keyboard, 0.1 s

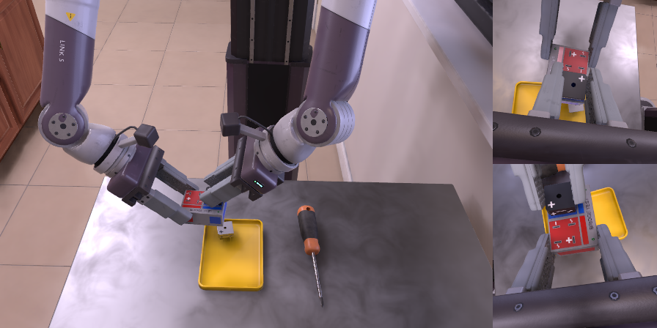R -94 538 492, 73 68 -8, -11 0 -99, 49. L -47 508 494, -70 70 11, 11 -4 99, 28. Camera 660, 1 67 74, 100 -1 0

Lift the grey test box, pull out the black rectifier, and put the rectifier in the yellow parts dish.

R> x10 L> w2 k3 x28
